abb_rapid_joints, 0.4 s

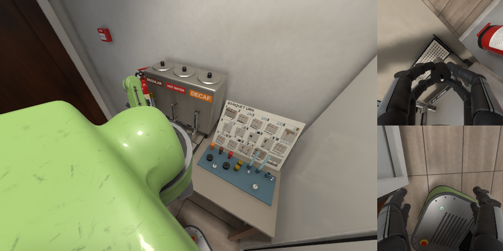R joints 0 -29 36 34 154 51 -31, 224 -234 436, -3 -15 -99, -89 -45 9, 126, tips 18 -74 147, 18 74 147, -18 74 147, -18 -74 147. L joints 82 40 27 43 57 -132 -143, 198 786 911, 16 7 -99, 37 92 12, 22, tips 19 19 146, 18 -19 145, -18 -16 145, -18 19 146. Torso joints 661. Base. Head 58 46. Camera 73 70 1510, 37 59 -72, 85 -53 0
T_ROB_R: MoveAbsJ [0.0,-28.6,35.9,33.9,154.3,50.7,-31.3], vmax, fine, tool0;
T_ROB_R: g_MoveTo 126.1;
T_ROB_R: Set_thumb [18.4,-73.9,146.6];
T_ROB_R: Set_index [18.4,73.8,146.7];
T_ROB_R: Set_middle [-18.4,73.8,146.7];
T_ROB_R: Set_ring [-18.4,-73.7,146.7];
T_ROB_L: MoveAbsJ [82.2,40.0,27.4,43.0,57.3,-132.5,-143.1], vmax, fine, tool0;
T_ROB_L: g_MoveTo 21.8;
T_ROB_L: Set_thumb [18.8,19.2,146.3];
T_ROB_L: Set_index [18.4,-18.5,145.4];
T_ROB_L: Set_middle [-18.4,-16.4,145.2];
T_ROB_L: Set_ring [-18.4,18.5,146.3];
Set_torso [661.2];
Set_base [0.0,0.0,0.0];
Set_head [58.3,45.7];

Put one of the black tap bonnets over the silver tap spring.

T_ROB_R: MoveAbsJ [0.0,-28.8,36.1,34.1,154.3,50.8,-31.3], vmax, fine, tool0;
T_ROB_R: Set_thumb [18.4,-73.8,146.7];
T_ROB_R: Set_index [18.4,73.6,146.7];
T_ROB_R: Set_middle [-18.4,73.6,146.7];
T_ROB_R: Set_ring [-18.4,-73.6,146.7];
T_ROB_L: MoveAbsJ [82.1,40.3,26.1,44.4,57.3,-132.7,-150.2], vmax, fine, tool0;
T_ROB_L: g_MoveTo 27.7;
T_ROB_L: Set_thumb [19.1,22.4,145.7];
T_ROB_L: Set_index [18.4,-21.3,145.4];
T_ROB_L: Set_middle [-18.4,-20.7,145.9];
T_ROB_L: Set_ring [-18.4,20.0,145.5];
Set_base [-0.1,0.2,0.0];
